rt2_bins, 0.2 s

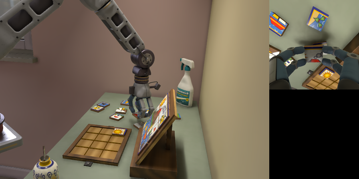R 854 -212 819, 0 -1 -100, -33 -94 0, 42, tips 18 -31 131, 18 28 130, -18 28 130, -18 -30 130. Base. Camera 142 -841 1242, 69 65 -31, 69 -72 4

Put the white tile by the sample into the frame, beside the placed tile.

0 96 131 128 128 128 97 199 128 128 128 128 128 128 128 128 128 128 128 128 128 128 128
